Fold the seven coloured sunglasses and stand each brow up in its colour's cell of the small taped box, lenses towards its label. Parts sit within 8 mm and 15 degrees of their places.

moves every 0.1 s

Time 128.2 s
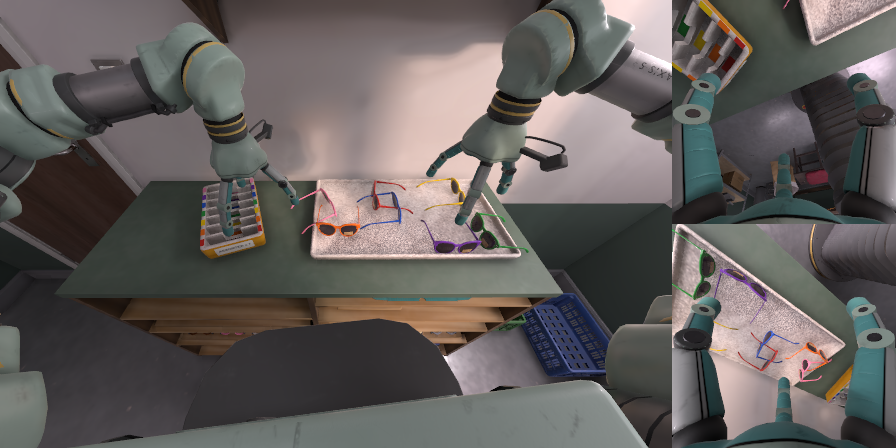C550 R563579341500600500401500488142t500418647i571541647m429541647e620539303 L456586338500600500599500512142t500582647i571459647m429459647e395535304

R499499499t500501500i499500500m501500500 L499499499
R499499499500499500500t500509500i492496500m508496500 L499502499
R499500499500498500500t500512500i490494500m510494500 L499506498t500499500i499501500m501501500
R500503500500493502500t500511500i491494500m509494500 L500520499t500491500i492505500m508505500
R500508501499486503500t500508499i491495499m509495499 L500536499500499500500t500488500i490506500m510506500
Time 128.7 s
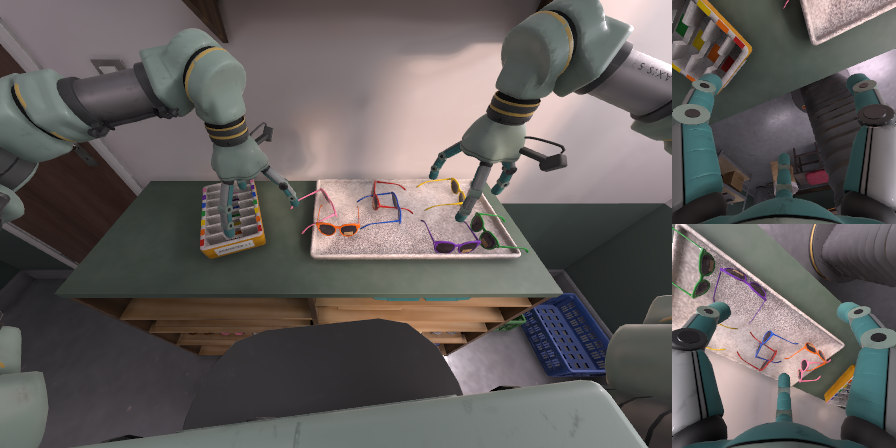C550 R563579341499600500401499486125t500429647i561535647m439535647e620539303 L456588338500600500599500512142t500580647i569460647m431460647e394537304

R501515504498477506500t500506500i491495500m509495500 L504548502500495500500t500489500i490506500m510506500
R501522506498468508500t500505500i491495500m509495500 L509552506500489500500t500492500i490505500m509505500
R502527508499461511500t500506500i496498500m504498500 L518544514500480500500t500494500i490505500m510505500
R502530509500456512500t500507500i496498500m504498500 L527533522501471500500t500495500i490505500m510505500
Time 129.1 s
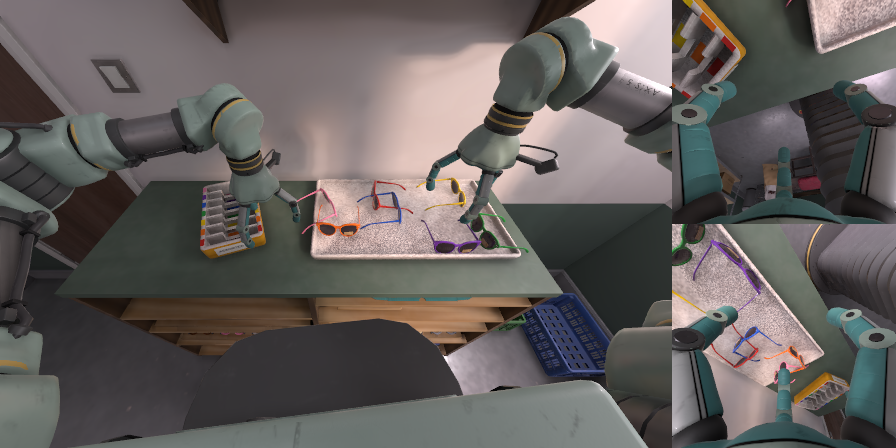C550 R564586343492600496411491456106t500437647i552530647m448530647e622543302 L458604340500600499598500522115t500567647i556468647m444468647e397548307

R502531509502454514500t500508500i497498500m503498500 L536522529501463500500t500495500i491506500m510505500
R502531509503454514500t500505501i487492500m513492500 L542517533501456500500t500493500i490506500m510506500
R502531508505455515500t500499500i498499500m502499500 L545515535501453500500t500492500i490506500m510506500
R502530508506457515500t500501500 L545516536501451500500t500492500i490506500m510506500e558523521
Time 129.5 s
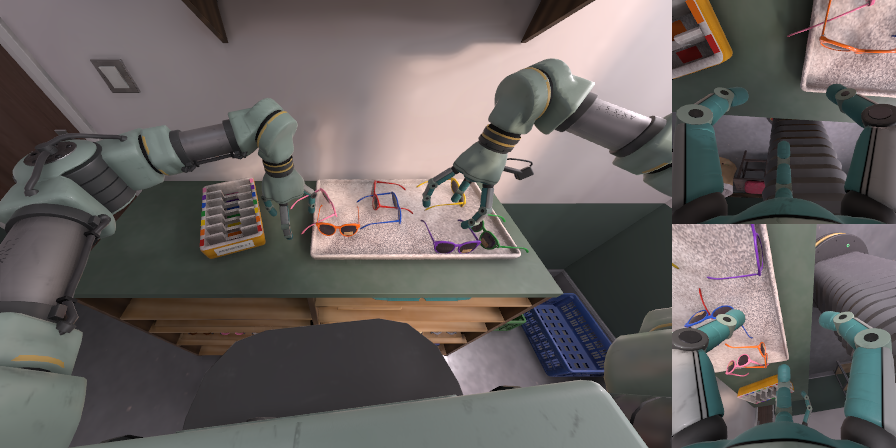C550 R564597346480597490447481417090t500443647i544525647m456525647e624549301 L471611351500600500578501563092t500559647i544474647m456474647e410554315

R501527507507462514500 L544515536501452500500t500492500i490506500m510506500e559524517
R501522506506468511500 L543515534501453499500t500492500i490506500m510506500e561521515
R500514504505477508500 L538512530501458499500t500491500i495503500m504503500e557516511
R499508502503486505500 L531510525501465500500t500489500i495503500m505503500
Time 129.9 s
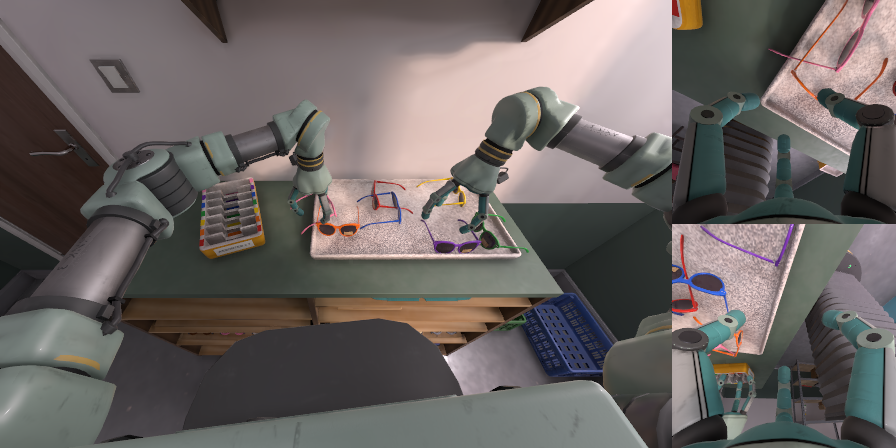C550 R564605349470595486486482403096t500444647i548528647m452528647e624554300 L485616363500600500534500594069t500549647i534481647m466480647e429561320

R499503500502493503500 L521507517501475500500t500488500
L512503510501485500500t500497499i494503498m506504498
L505501504501492500500t500486496i480511493m520511493
Lt500496499i495503499m505503499
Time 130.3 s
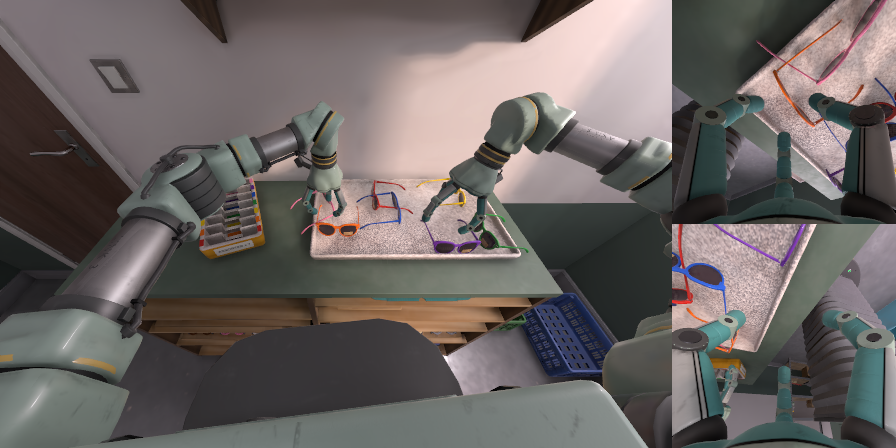C550 R564606349469594486492483402096t500444647i548528647m452528647e624554300 L490618368500600500513500599056t500540647i529483646m470483646e438563321

L500499499t500485496i487508495m513508495
Lt500502502i511494503m490494503
Lt500503502
hold
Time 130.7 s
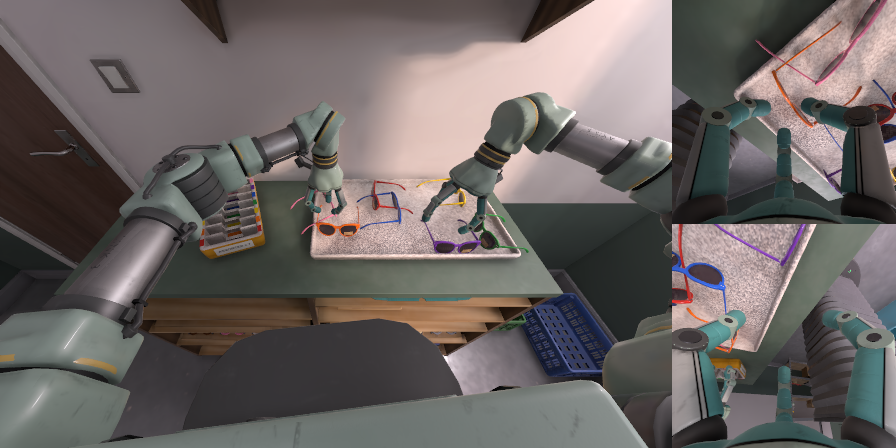C550 R564606349469594486492483402096t500444647i548528647m452528647e624554300 L491618369500600500511500599039t500531645i522487644m478487644e438563321

hold
hold
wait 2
R498498498 L498498498
R498497497 L498497497
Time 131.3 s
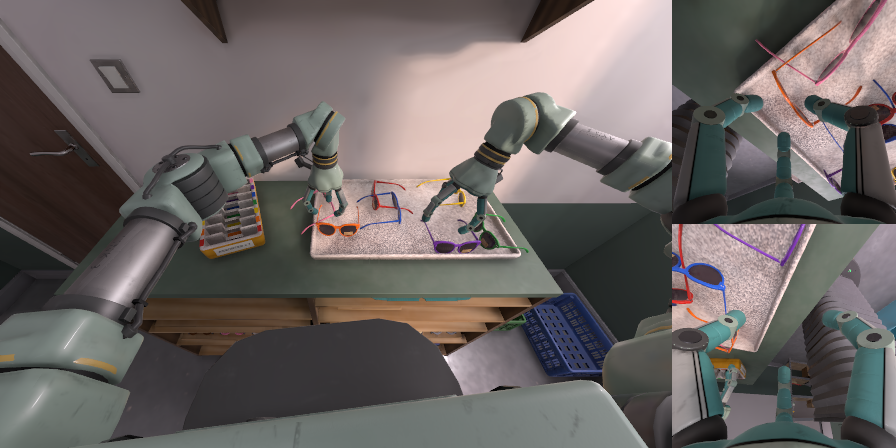C550 R564606349469594486492483402096t500444647i548528647m452528647e624554300 L491618369500600500511500599054t500535647i531482646m470482646e438563321

hold
hold
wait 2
L499502498t500493500i495503501m505503501
L500507497t500488500i490506501m510506501
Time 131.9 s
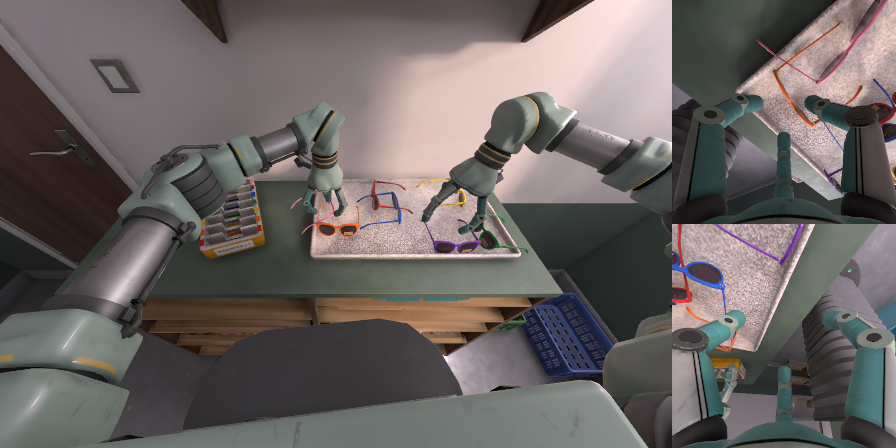C550 R564606349469594486492483402096t500444647i548528647m452528647e624554300 L491618368500600500511500599053t500534647i530483646m470483646e438563321

L500519496t500488500i490506500m510506500
L501529496t500494500i495503500m505503500
L500538497t500494500i494503500m505503500
L500539498t500495500i495503500m505503500
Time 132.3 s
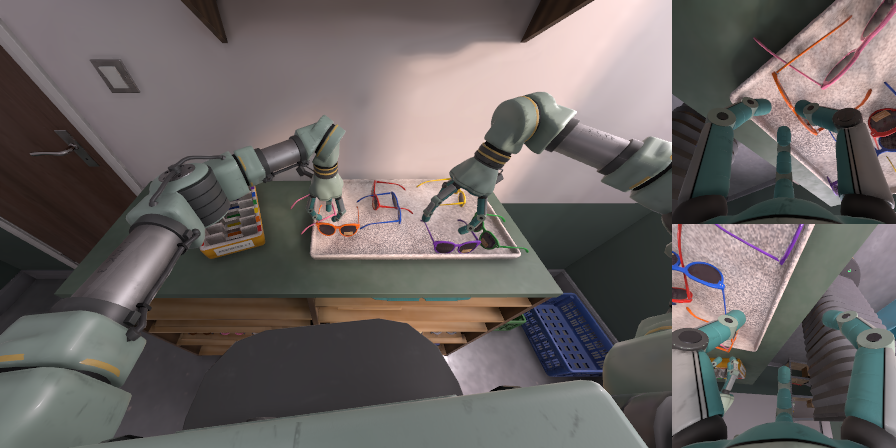C550 R564606349469594486492483402096t500444647i548528647m452528647e624554300 L491625368500600500511500599033t500523647i522488647m479488647e438568321

L499531498t500494500i495503500
L499520498t500494500i494503500m505503500
Lt500494500i495503500m505503500
Lt500494500i495503500m505503500
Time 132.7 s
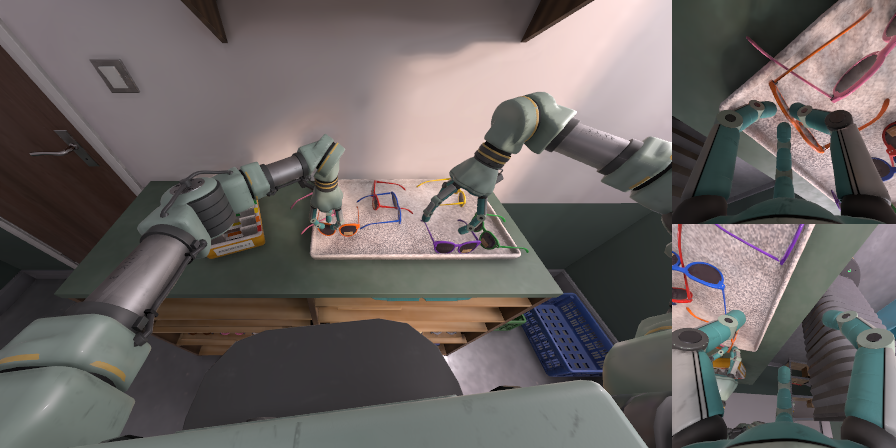C550 R564606349469594486492483402096t500444647i548528647m452528647e624554300 L491635367500600500511500599017t500515647i515491647m485491647e439573320

Lt500494499i494503499m505503499
Lt500494499i494503499m505503499
Lt500499500i495503500m505503500
Lt500495497i494505496m507504496
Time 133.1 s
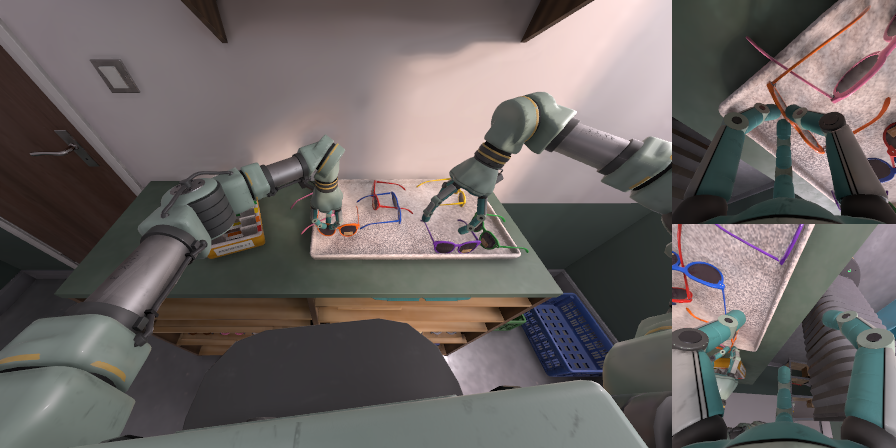C550 R564606349469594486492483402096t500444647i548528647m452528647e624554300 L491635367500600500511500599008t500511647i510493647m489493647e439574320

Lt500489494i488508492m513508492
Lt500484490i484511487m517511487
L499496499t500484491i487510490m513511490
L499492499t500484491i488511491
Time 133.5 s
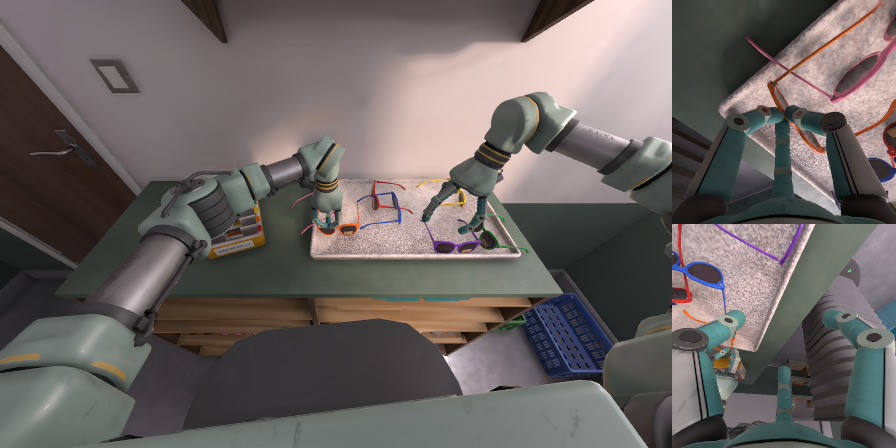C550 R564606349469594486492483402096t500444647i548528647m452528647e624554300 L491635367500600500511500599002t500510646i506494645m494494645e439574320

L499479499t500485492m511511491
L499462498m511512491
R496499498 L497447497
R492499497 L494438494i489512491
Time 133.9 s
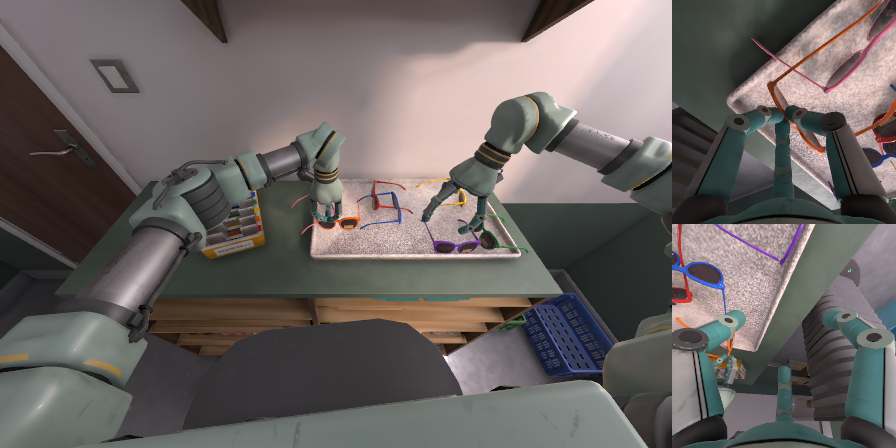C550 R564606349469594486492483402096t500444647i548528647m452528647e624554300 L491626367500600500511500599001t500510646i506495645m494494645e438567321

R480500495 L486444486e482468501
R465501493 L476458476m510513492e468482497
R447503491 L463475464499501499500i490513492e452493493
R430505488 L451488454499502499500e439502487
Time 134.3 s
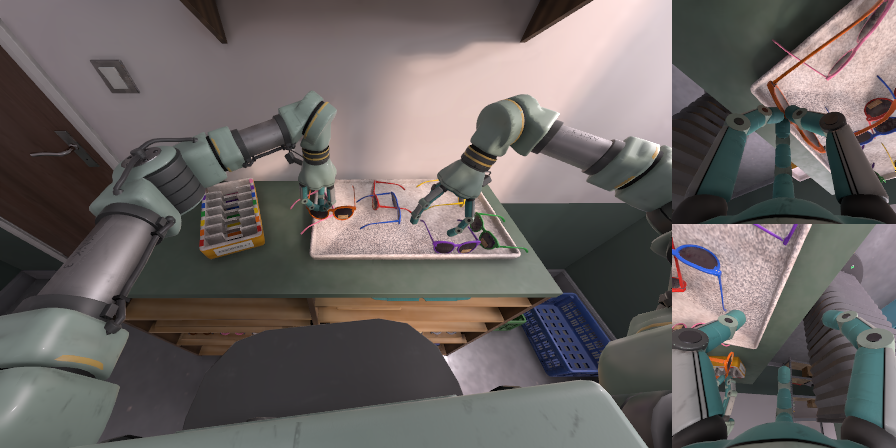C550 R554607347469594486492483402096t500444647i548528647m452528647e621555304 L485611361500600501511499599001t500510646i506495645m494495645e427559320

R419507486 L443495446499502500500
R413507484 L439498441499502500500
R411507483 L438499440499502500500t500484491m509513492
R411507483 L438500439499503500500
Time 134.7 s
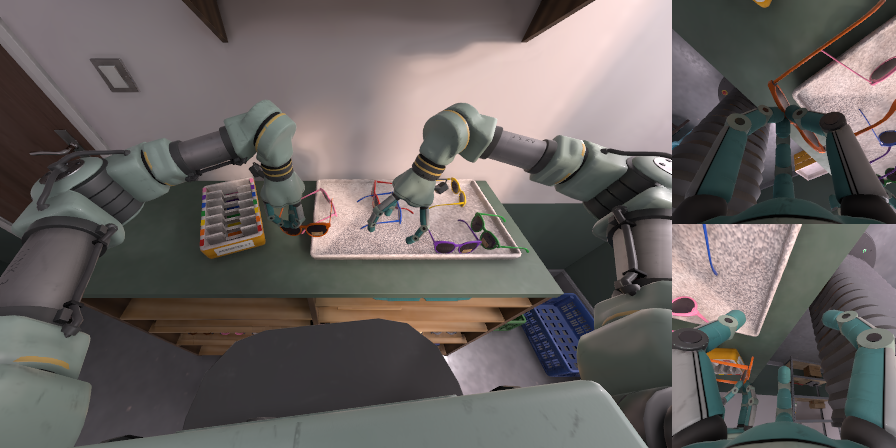C550 R528609342469594486492483402096t500444647i548528647m452528647e608559316 L467610343500600500514499599001t500510646i506495645m494495645e405560312

R412507484 L439499440i491513492m508513492
R414506485 L441500441499502500500
R422506486 L447500447499502500500
R435505488 L456500456
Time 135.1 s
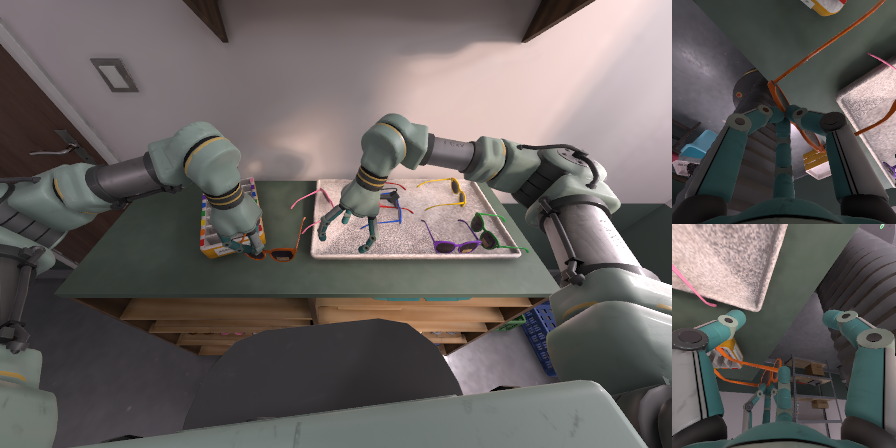C550 R500612337469594486492483402096t500444647i548528647m452528647e586563328 L448610324501600500516500599001t500510646i506495645m494495645e384561297

R454503491 L468499468t500483490i492513492m507513492
R472501494 L481498480
R487500497 L492498489
L498498495500501501500
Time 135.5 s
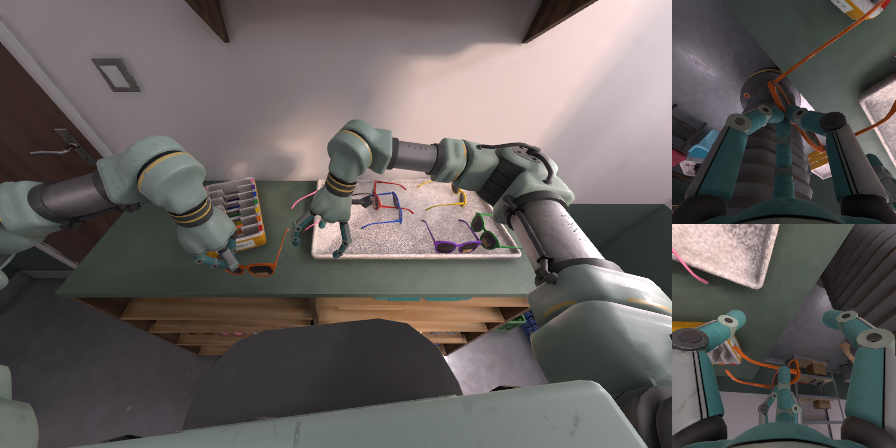C550 R488613335469594486492483402096t500444647i548528647m452528647e575564332 L440610316501600500517500599001t500510646i506495645m494495645e376561289

Li493513492
Lm506514493
Li494514493
L501499499
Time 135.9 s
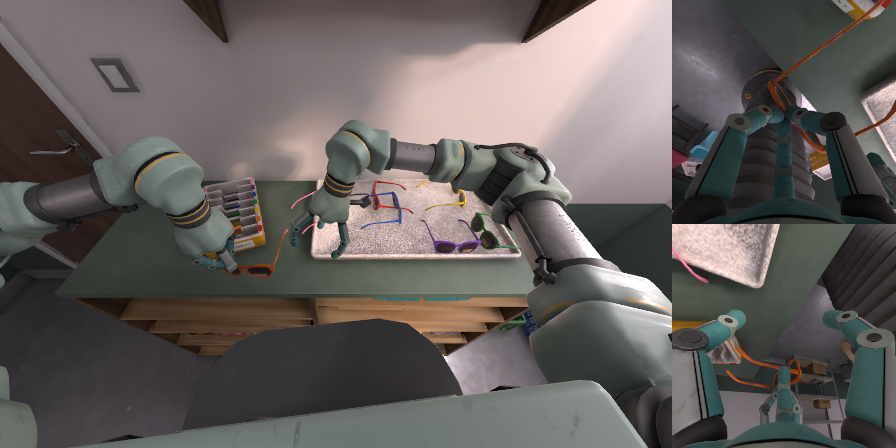C550 R487613335469594486492483402096t500444647i548528647m452528647e574564332 L439610316500600500518500598001t500510646i506496645m494496645e375561288

hold
hold
R502499499 L502499499
R503499499 L504499500
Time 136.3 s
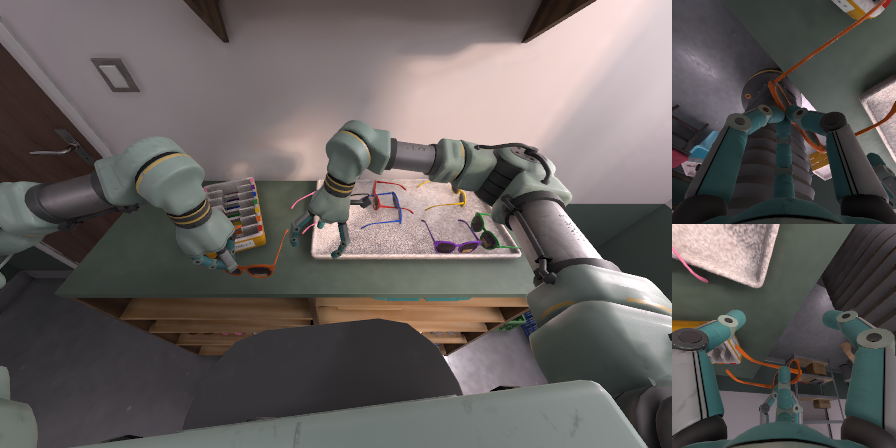C550 R487613335469594486492483402096t500444647i548528647m452528647e575564332 L439610316500600500518500598001t500511646i506496645m494496645e376561289

R503499499
hold
R502499499
hold
hold
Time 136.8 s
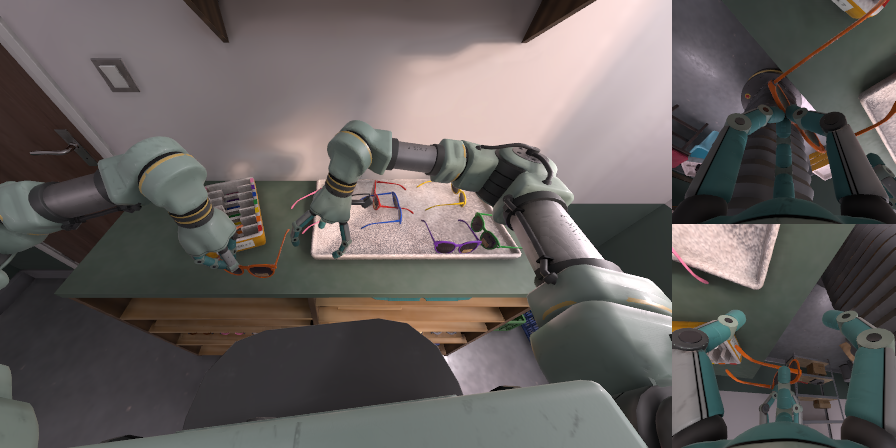C550 R488613335469594486492483402096t500444647i548528647m452528647e575564332 L440610316500600500518500598001t500511646i506496645m494496645e376561289

R496507500 Lt500482489i495513493m505513493
R490515501500499500500
R478520502
R468517502500498500500
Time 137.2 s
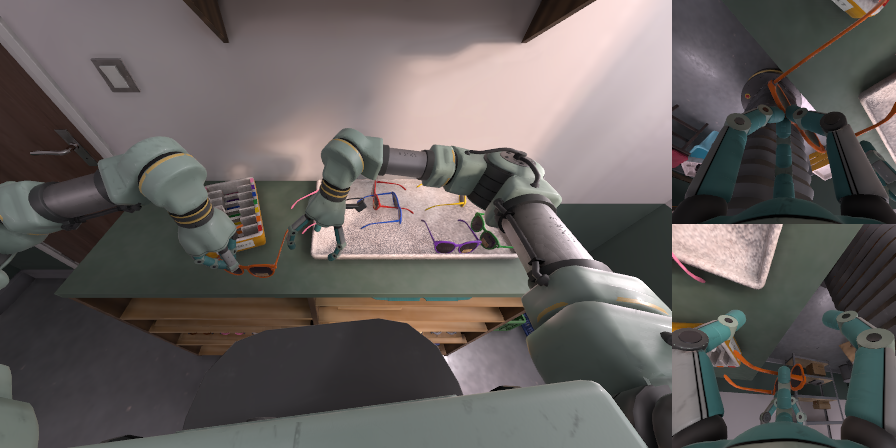C550 R485617336469594486493482402096t500444647i548528647m452528647e572566332 L440610316500600500518500598001t500511646i506496645m494496645e376561289

R460510498
R457503492
R460499481
R466498474
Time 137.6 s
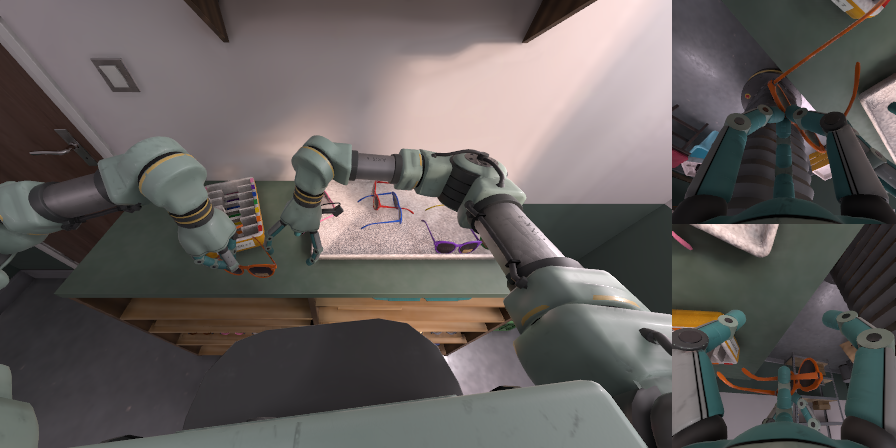C550 R470620333469594485494482402096t500444647i548528647m452528647e560568333 L440610316500600500518500598001t500510646i506496645m494496645e377561289

R477498473
R487498477
R495497489
R499495503
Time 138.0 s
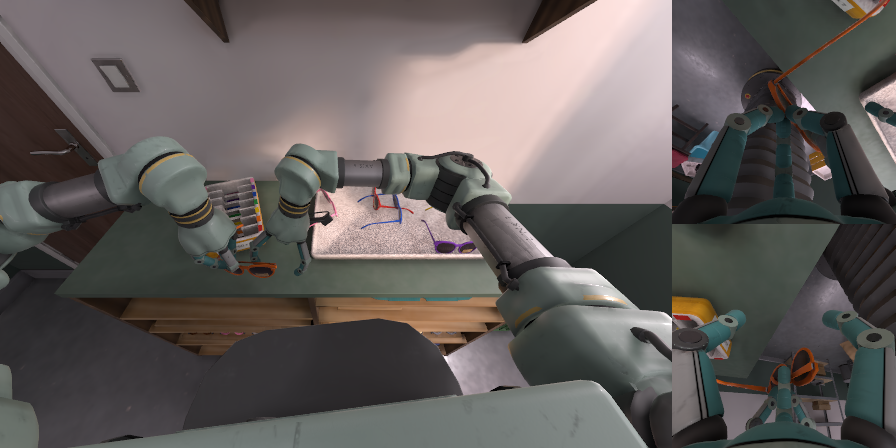C550 R465619327469594485494483402096t500444647i548528647m452528647e554569334 L440610316500600500518500598001t500510646i506496645m494496645e377561290

R497489523
R491482538
R475479542
R458479536 Lt500481489i495513494m505513494
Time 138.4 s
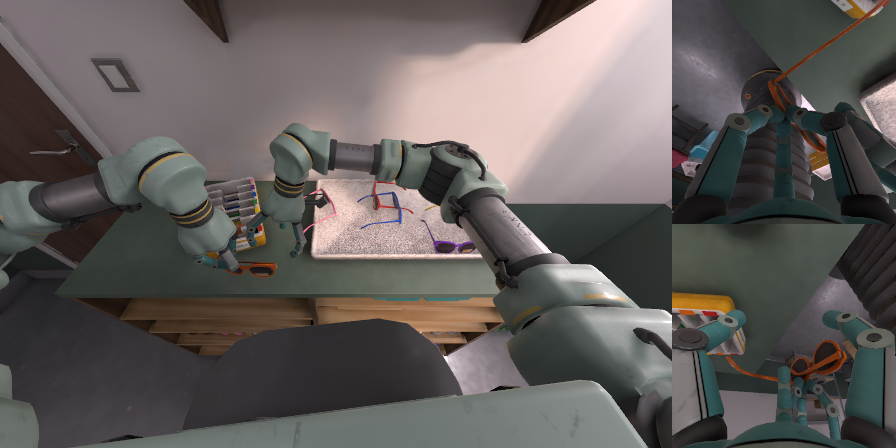C550 R460614338469594485494482402096t500444647i548528647m452528647e549565334 L440610316500600500518500598001t500510646i506496645m494496645e376561289

R444486524
R440493514501500500500
R450505506
R466514502
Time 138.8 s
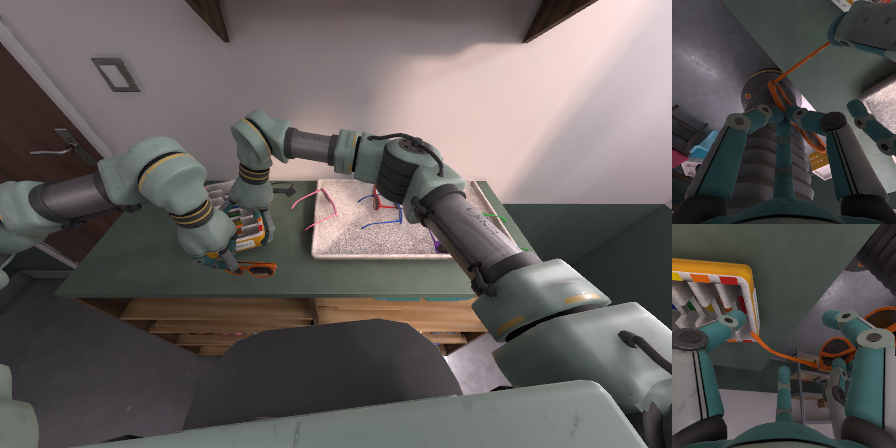C550 R442613343470594485494482402096t500444647i548528647m452528647e529560331 L440610316500600500518500598001t500510646i506496645m494496645e377561289

R489519498
R509517496
R530511494
R545506491
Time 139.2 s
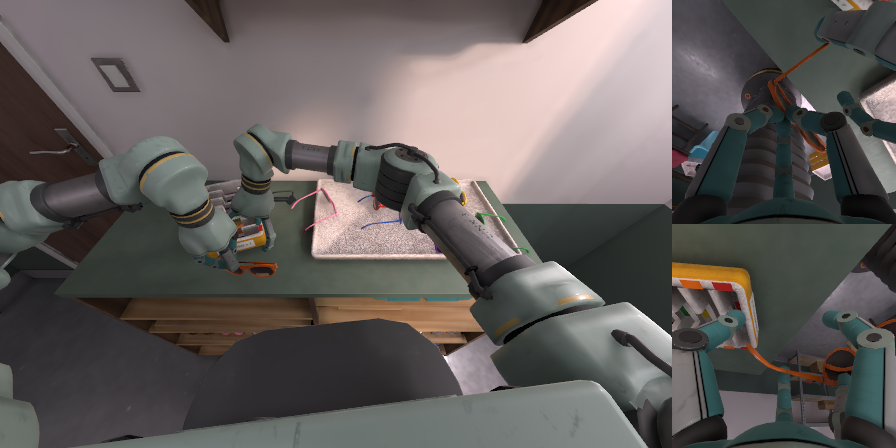C550 R445619342469594486494483402096t500444647i548528647m452528647e529564331 L441610316500600500518500598001t500510646i506496645m494495645e377561290

R551502482
R550500473
R540499465
R528499463
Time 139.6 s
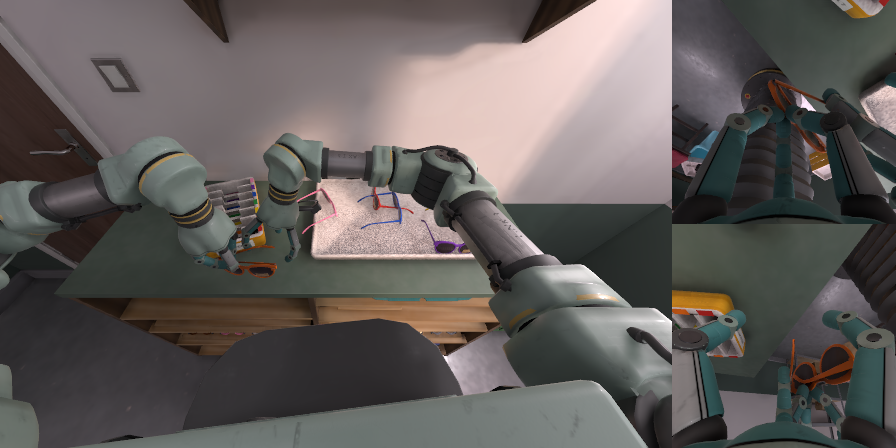C550 R459619334469594486494483402096t500444647i548528647m452528647e546566334 L440610316500600500518500598001t500510646i506496645m494495645e376561289

R515499468
R507499477
R503499486
hold
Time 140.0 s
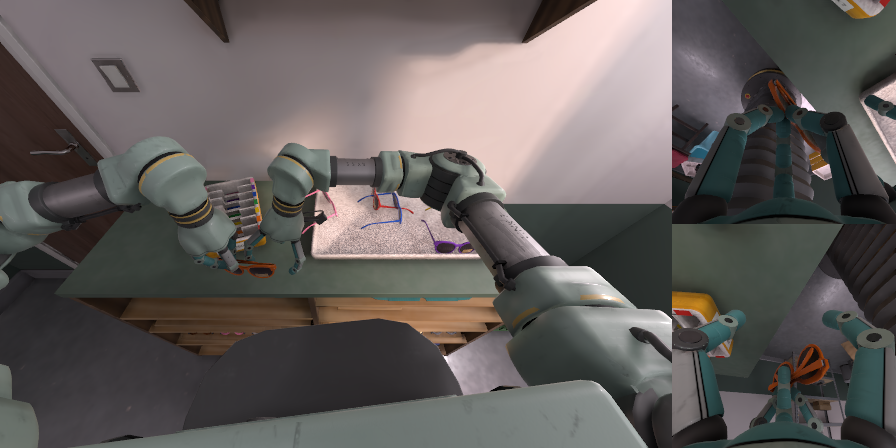C550 R462619327469594486494483402096t500444647i548528647m452528647e551568334 L440610316500600500518500598002t500510646i507496645m494495645e376561289

hold
hold
B500500499
B502500493
B504501481
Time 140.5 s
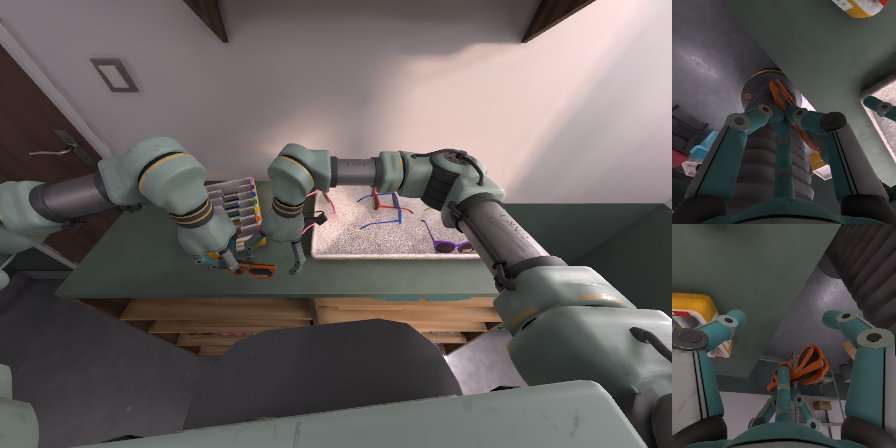C550 R462619327469594486494483402096t500444647i548528647m451527647e551568334 L440610316500600500518500598002t500510646i507496645m494495645e377561290

B507501467
B510501454
B513501442
B515502433
